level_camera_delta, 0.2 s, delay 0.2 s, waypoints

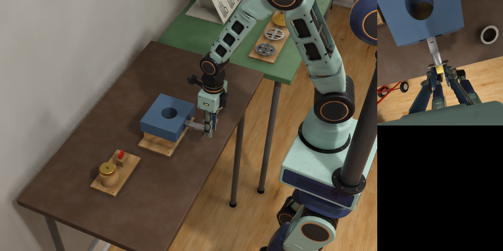R 66 1210 1155, -2 100 1, 42 0 91, 21. Base. Camera 1299, 0 72 70, 100 0 0

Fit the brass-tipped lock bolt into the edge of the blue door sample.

R497499501500500500489 B500501500
